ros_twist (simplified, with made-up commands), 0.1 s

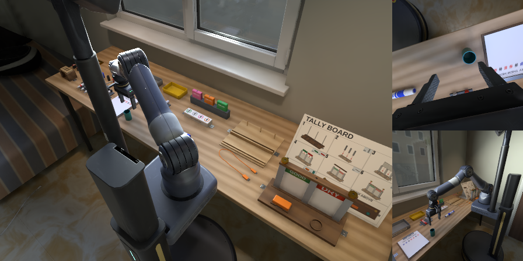R 284 570 908, 0 0 -100, 0 100 0, 85. Base. Camera -342 -417 1792, 54 45 -71, 61 -79 -4

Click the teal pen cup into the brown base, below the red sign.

twist: {linear: {x: -0.008, y: 0.089, z: -0.084}, angular: {x: 0.00, y: 0.00, z: 0.00}}
gripper: {position: 0.085}
cmd_vel: {linear: {x: 0.000, y: 0.000}, angular: {z: 0.00}}
